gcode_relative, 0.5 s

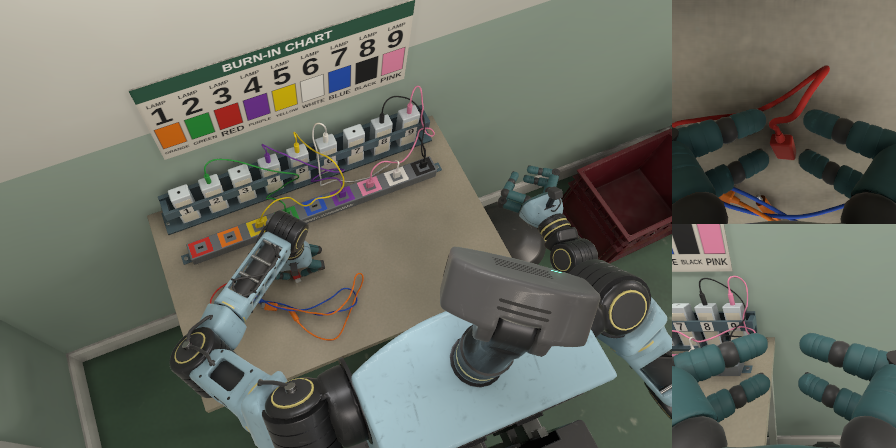R 420 -363 977, 100 0 -8, 0 -100 0, 21, tips 19 -19 109, 19 19 109, -19 19 109, -19 -19 109. L 452 145 802, 0 0 -100, -18 -98 0, 25, tips 19 21 109, 19 -20 109, -19 -20 109, -19 20 109. Base. Camera -37 220 2125, 39 -14 -91, -37 -93 -1

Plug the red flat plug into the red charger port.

T2 G91 G1 X-21.6 Y3.8 Z22.3 A0.0 B0.0 C0.0 S23.0
T2 M100 (thumb) 0.0 -1.0 -0.1
T2 M100 (index) 0.0 0.9 0.3
